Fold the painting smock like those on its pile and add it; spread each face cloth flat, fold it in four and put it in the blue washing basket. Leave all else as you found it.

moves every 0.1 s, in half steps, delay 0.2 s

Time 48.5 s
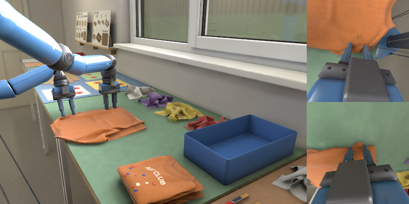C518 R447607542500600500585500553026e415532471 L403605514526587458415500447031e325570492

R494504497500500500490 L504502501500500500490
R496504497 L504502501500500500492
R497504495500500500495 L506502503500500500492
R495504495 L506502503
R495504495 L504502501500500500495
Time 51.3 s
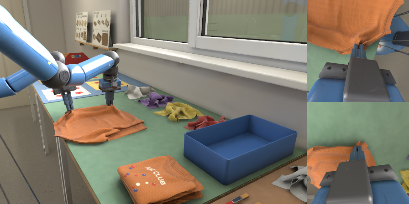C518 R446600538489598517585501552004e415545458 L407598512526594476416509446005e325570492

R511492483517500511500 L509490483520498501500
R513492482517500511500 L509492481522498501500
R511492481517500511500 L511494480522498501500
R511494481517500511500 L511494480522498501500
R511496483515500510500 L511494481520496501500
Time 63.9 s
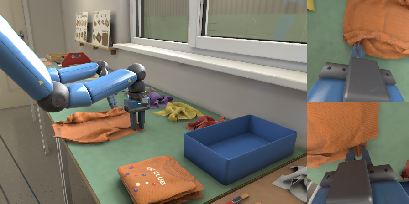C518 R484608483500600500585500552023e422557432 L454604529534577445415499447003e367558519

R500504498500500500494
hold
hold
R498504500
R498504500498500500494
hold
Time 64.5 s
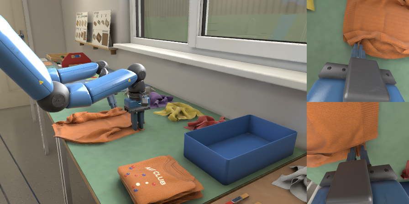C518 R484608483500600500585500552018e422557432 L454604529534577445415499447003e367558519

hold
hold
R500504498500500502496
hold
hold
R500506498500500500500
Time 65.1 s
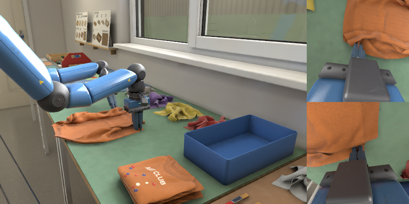C518 R484608483500600500585500552007e422557433 L454604529534577445415499447003e367558519

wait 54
R500502498 L500498502
R500500498 L497494506
R500496498500500500495 L492488511502498502500
R500492498 L490484515501498504500
R501490494500502500500 L487482516501498504500
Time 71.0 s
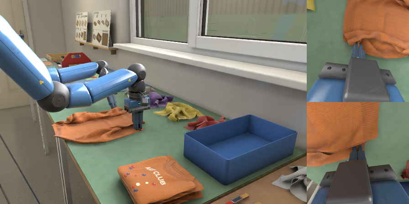C518 R484608483500600500585500552007e422557433 L454603530534577445415499447003e367558519

R503488492500504500500 L487478520501496504500
R504488488500506500500 L484478522501496504500
R506488485500508500500 L484480524503496507500
R509488479500510500500 L482482524503496507500
R510488477500512500500 L482484524501494504500
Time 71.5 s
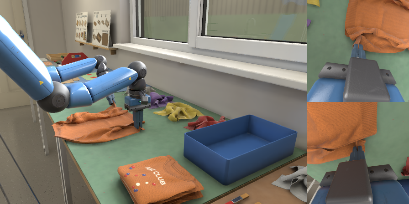C518 R484605481500600500587500550004e422557432 L450598535532579448417497445003e366558520

R510488475500512500500 L482488524501494504500
R510488473498514500500 L482490524503494507500
R510490473498516500500 L482490525503492507500
R510492475500514500500 L478490525503490507500
R510494475500514500500 L476490527505490507500
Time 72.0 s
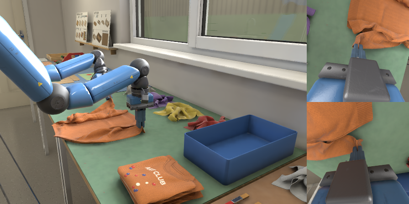C518 R487602474500600500592500540004e423558429 L445594542531582451420494440003e365558522

R508496475500514500500 L473490530505488507500
R506498477500512500500 L473490530505486507500
R506498477500512500500 L473492530505486507500
R506500475500514500500 L471492530505486507500
R504502472500514500500 L471492528505486507500
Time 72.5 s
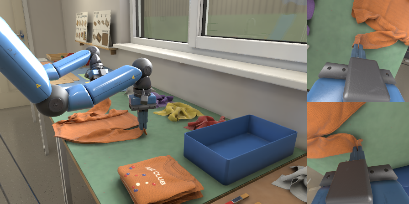C518 R489600468500600500596500528004e423559426 L439591550530586458428492431003e362559523

R504502472500516500500 L471494528505486509500
R504500472500516500500 L471494528505486509500
R505500470500516500500 L473494528505486507500
R505502470498516500500 L474496526505486507500
R503504470498516500500 L474496524505488509500
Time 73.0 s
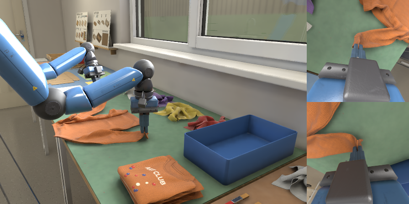C518 R491601460500600500599500514004e423560423 L431589558529589466438491422003e359560524

R503502468500516500500 L476498523503488509500
R503502468500516500500 L476500523503488509500
R501502468500516500500 L475504520505488509500
R501502470500516500500 L475508520505486509500
R501502470500516500500 L475510520503486509500
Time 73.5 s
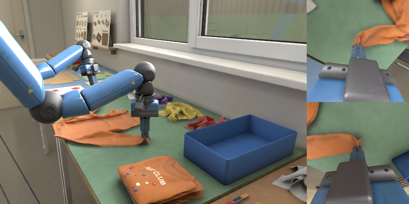C518 R492601452500600500600500498004e421561419 L424589565526593473449489415003e357560525

R500504472500514500500 L475512520502486510500
R500504474500514500500 L475514520504486511500
R502502474500514500500 L473516520504486511500
R502502474500514500500 L473516520502486510500
R500502476500512500500 L473514518502486510500
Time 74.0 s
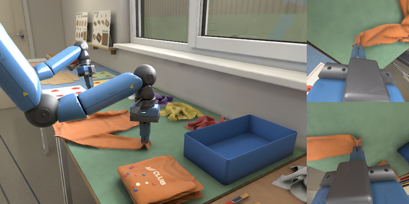C518 R492602443500600500599500484004e420562416 L417592570521596479462488408003e355561525

R499502480498510500500 L475514516502488510500
R501502482498510500500 L478514513502490510500
R501502484500508500500 L480512511503490509500
R500500486500508500500 L482512509501490508500
R500500488500506500500 L485510508501492506500
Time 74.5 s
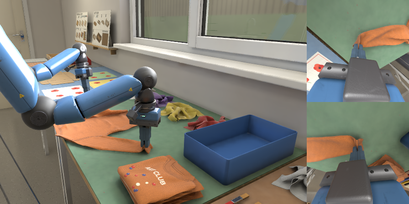C518 R493603437500600499596500473004e419563414 L410596575513598483474487404003e353561525

R499500492500504500500 L489506506501496504500
L493504505502498502500
R500500498
L500500500500498500500
hold
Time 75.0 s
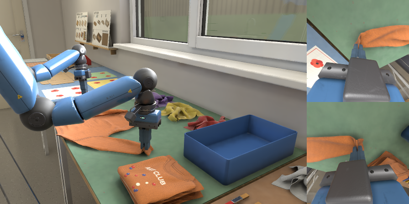C518 R492603435500600500595500469004e418564413 L406598577509598485481487403003e353561525

hold
hold
L496500499
L494502501
L489504504500498500500
L485504506500496498500
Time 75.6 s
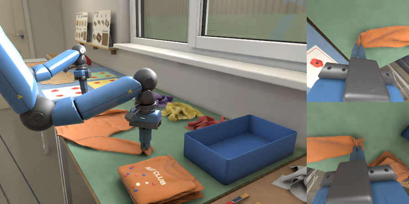C518 R493603434499600500595500469004e418563413 L406599577509598485482487403003e353561525

L481504507500496498500
L477506506500494498500
L474506508500494498500
L474508508502494498500
L474508510502494498500
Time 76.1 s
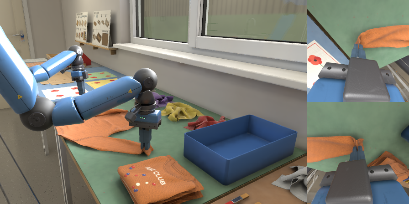C518 R493603434499600500595500469004e418563413 L401600579511598486485488402003e350563524

L474506510500494498500
L474506508500494498500
L475508506
L479506507502496500500
L483504507502494498500
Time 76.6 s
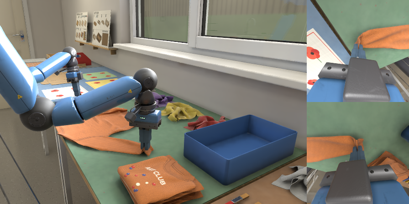C518 R493603434499600500595500469004e418563413 L394602581514598487490489401003e346564523

L487504504
L491502503
hold
hold
hold
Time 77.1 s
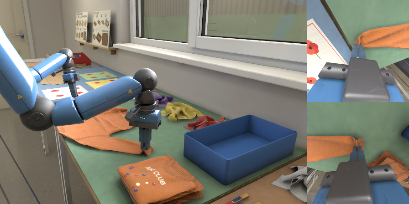C518 R493603434499600500595500469004e418563413 L390603583515598489493490401003e343565521

hold
L500500500500500500510
L500500500500500500507
hold
L500500500
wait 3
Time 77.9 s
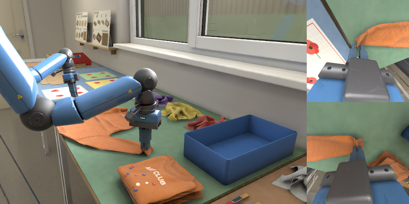C518 R493603435500600500595500469004e418563413 L390604583515598489493490401009e343565522

hold
L500500498500500500509
L500502498
L500502498500500500519
L500502498
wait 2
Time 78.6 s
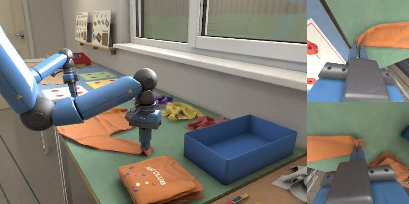C518 R493603434500600500595500469004e418563413 L390604582515598489493490401019e343565521

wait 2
L500496500
L502492500500498498500
L504484503503496496500
L504476503505494495500
L506472503505494495500
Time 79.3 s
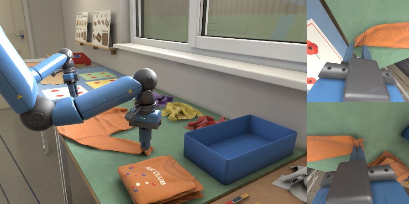C518 R493603435499600500595500469004e418563413 L390603582516598489493490401028e343565521

L508472503505492495500
L510474504507492495500
L510480504505492497500
L514486502502490498500
L520492499502490500500
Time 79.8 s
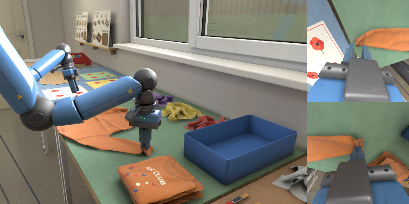C518 R493603434500600500595500469004e418563413 L392596583521598495500495400028e343565520

L527496494502490502500
L539498486501488504500
L548498477501484504500
L558496469501484504500
L562496463499484506500
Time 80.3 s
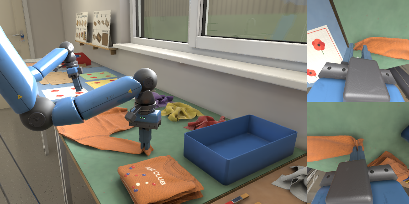C518 R493603435500600500595500469004e418563413 L399594582520598499510497401028e346565520

L567498460499484508500
L571498459499484506500
L574498457499482506500
L574498455499482506500
L572498455499484506500
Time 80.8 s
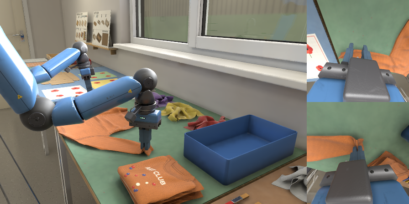C518 R493603434500600500595500469004e418563413 L417594572514599502526498403028e354563519

L568498456499486506500
L563498457499488506500
L555498462499488506500
L548498467497490504500
L541502472498492502500
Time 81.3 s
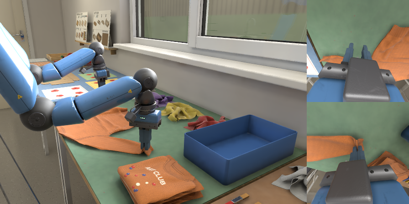C518 R493603434500600500595500469004e418564413 L436594560507600503540500408028e367558518

L534506475498492502500
L530510474497494504500
L530516474498494502500
L528522476498494502500
L528524478498496502500
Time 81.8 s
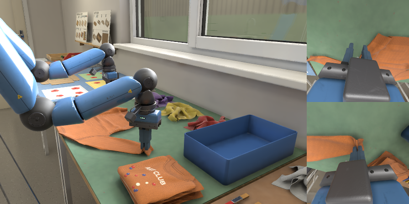C518 R493603435500600500595500469004e418563413 L448595552503600502548500412028e376554517

L525524482500496502500
L521522483500496502500
L516518486498496502500
L509514491
L505506495
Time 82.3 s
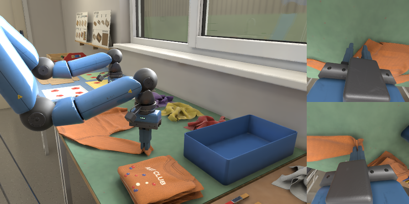C518 R493603434500600500595500469004e418563413 L455601546500600500552500414028e381550516

hold
hold
L500500500
hold
L500500500
L500502498
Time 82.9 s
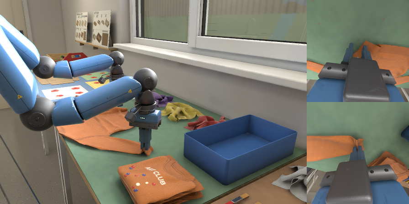C518 R493603434499600500595500469004e418563413 L456604545500600500553500415028e382550516

L501506496
L501510496
L501512496
L503512496
L503510496
L500508498
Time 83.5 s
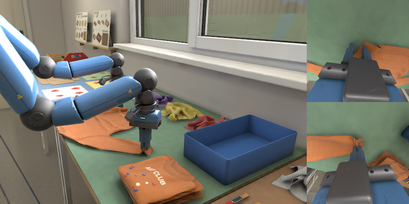C518 R493603434500600500595500469004e418563413 L457606544500600500553500415028e382550515

L500504498
hold
L500500500
hold
hold
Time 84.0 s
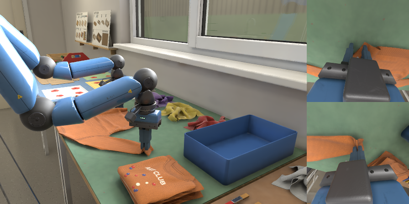C518 R493603434499600500595500469004e418563413 L457608543500600500553500415028e382550515

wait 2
L500502500
hold
L498500502
L495500507
L494502511
L494502511
L492502511
L492502511
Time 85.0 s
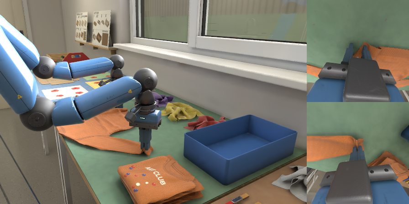C518 R493603434499600500595500469004e418563413 L456608544500600500553500415029e382550516

L492502511
L492502513
L492502513
L492504511
L492502511
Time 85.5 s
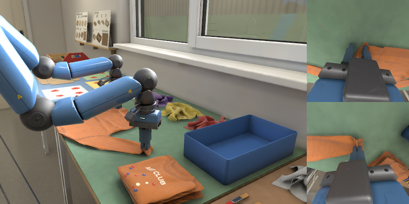C518 R493603434500600500595500469004e418563413 L454608548500600499553499415029e381550517

L492502511
L493502509
hold
hold
hold
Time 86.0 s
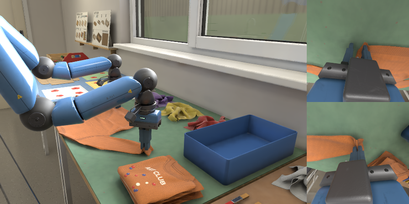C518 R493603434500600500595500469004e418563413 L453608550500600499553499415029e380551518

hold
L500496500
L500490500
L500488500
L500486498
L501490496
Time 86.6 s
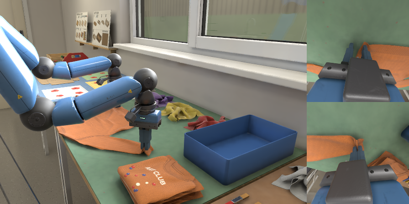C518 R493603435499600500595500469004e418564413 L453607551500600499553500415028e380551518

L503496492
L506500485
L507500481
L507498479
L507498479
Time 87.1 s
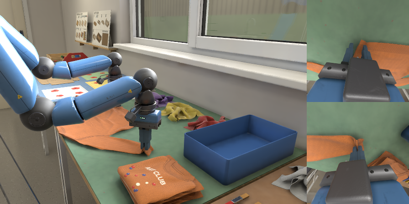C518 R493603435500600500595500469004e418563413 L454605548500600500553500415028e380551517

L507500483
L506500489
hold
hold
hold
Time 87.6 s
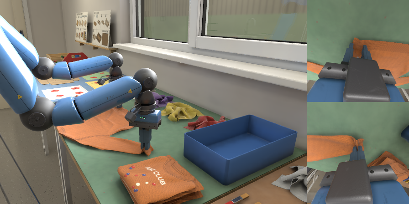C518 R493603434500600500595500469004e418563413 L455605544500600500553500415028e381551515

L500502498
L500504498
L500508498
L500510498
L501508496
L500506498
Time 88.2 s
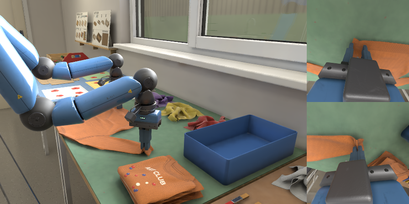C518 R493603434500600500595500469004e418563413 L456606544500600500553500415028e381550515

hold
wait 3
L500502500
hold
L500502500
L500504500500500500493
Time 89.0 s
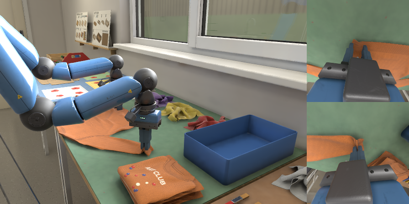C518 R493603434500600500595500469004e418563413 L456608543500600500553500415028e381550515

L500504498
L501504496500500500490
L503504494500500500490
L503504494500500500490
L503506494
L503506494500500500491
L503506494500500500491
